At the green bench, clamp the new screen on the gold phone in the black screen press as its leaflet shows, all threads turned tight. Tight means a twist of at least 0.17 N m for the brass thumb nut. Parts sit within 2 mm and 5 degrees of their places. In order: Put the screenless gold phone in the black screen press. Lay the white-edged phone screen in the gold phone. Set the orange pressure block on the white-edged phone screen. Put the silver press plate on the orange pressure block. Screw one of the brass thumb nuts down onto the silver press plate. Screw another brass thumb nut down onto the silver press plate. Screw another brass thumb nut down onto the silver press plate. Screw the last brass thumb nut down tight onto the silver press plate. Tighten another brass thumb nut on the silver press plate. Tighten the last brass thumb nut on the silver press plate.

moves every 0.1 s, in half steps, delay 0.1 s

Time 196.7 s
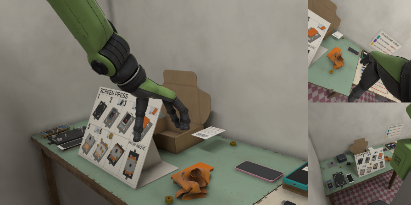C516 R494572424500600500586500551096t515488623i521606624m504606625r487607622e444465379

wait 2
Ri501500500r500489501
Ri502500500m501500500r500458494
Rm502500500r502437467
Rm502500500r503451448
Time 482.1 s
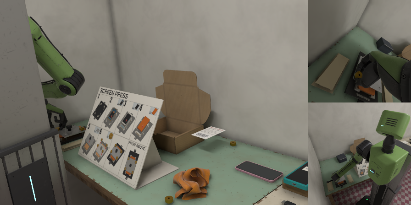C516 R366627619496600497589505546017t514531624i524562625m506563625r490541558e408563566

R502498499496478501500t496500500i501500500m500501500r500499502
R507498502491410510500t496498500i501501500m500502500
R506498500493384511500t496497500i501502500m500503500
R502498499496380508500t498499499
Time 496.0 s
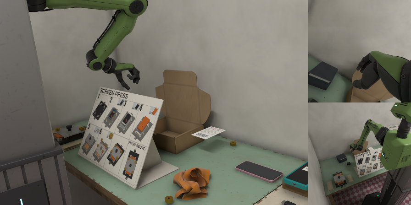C516 R470577593530592527573460556033t515523625i524571626m507571625r490540566e480492546

R499498499 B456504413
B456504413
R498498499500502500500 B457504416
B458503419
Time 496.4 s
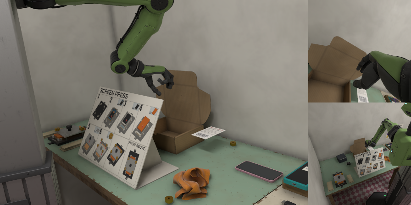C516 R507577543536592517585460533033t515523625i524571626m507571625r490540566e505492489

B459503422
B462503425
B465503429
B468502437
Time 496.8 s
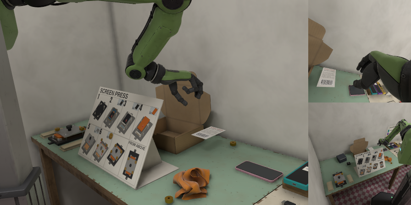C516 R524577503539592510590460516033t515523625i524571626m507571625r490540566e511493455

B471502445
B475502451
B479502458
R499498504 B483501468
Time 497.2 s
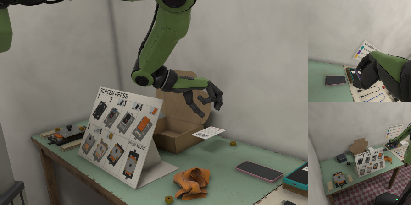C516 R531577469540592504592460501033t515523625i524571626m507571625r490540566e511492422

B488501477
B492501485
R499500506500498500500
hold
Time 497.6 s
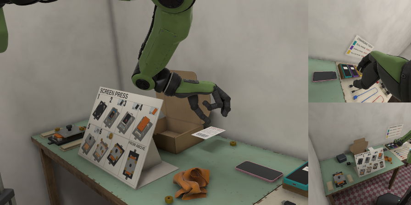C516 R533577456540592501592460496033t515523625i524571626m507571625r490540566e509493407

hold
hold
hold
R500500496502502500500 B500500500
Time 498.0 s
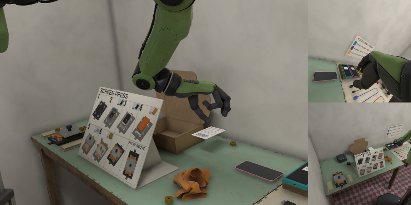C516 R533577457540592502592460497033t515523625i524571626m507571625r490540566e509492407

R511504487506514499500
R521512474510528497500
R523528456516544498500
R516544443520556498500
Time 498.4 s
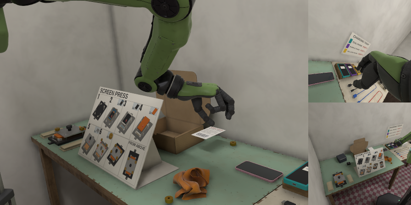C516 R535579453541591501590460482033t515523625i524571626m507571625r490540566e507497403

R496566445522562504500
R473582457519562508500
R450588476517556514500
R437588491514548516500
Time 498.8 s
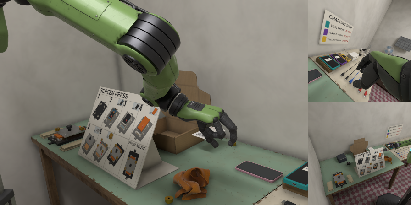C516 R533594443537593497574469441033t515523625i524571626m507571625r490540566e493520395

R427582506510540519500
R420578515508534521500
R417572527508530521500
R414566535508526521500
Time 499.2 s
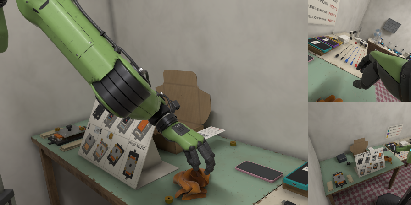C516 R517611444523597495558483420033t515523625i524571626m507571625r490540566e478540399

R413558543506522521500
R415550545506518521500
R431538539504514517500
R451524527503508512500
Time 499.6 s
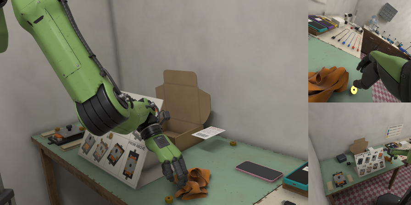C516 R499622453508600497547494412033t515523625i524571626m507571625r490540566e466552409

R472512515501504506500
R487506507
hold
hold
